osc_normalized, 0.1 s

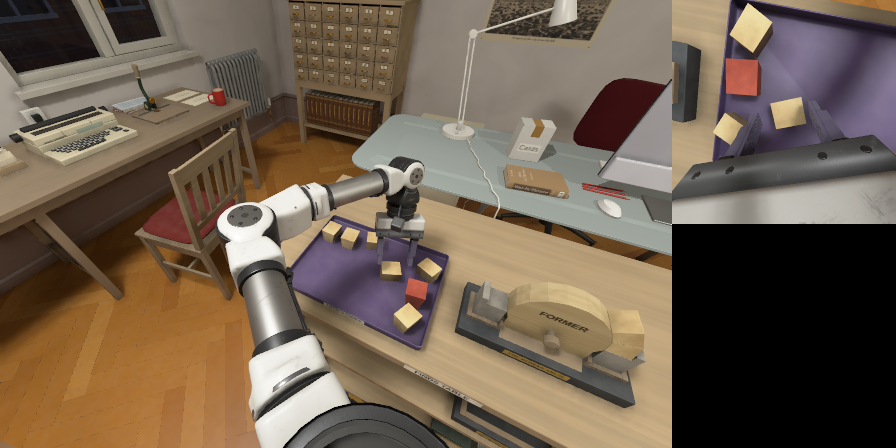R 717 -8 79, -33 -7 -94, -20 98 0, 66. Base. Camera 250 22 620, 70 19 -68, 26 -97 0

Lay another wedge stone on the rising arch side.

[0.000, 0.000, 0.000, 0.000, 0.000, 0.000, -0.19, 0.000, 0.000, 0.000]
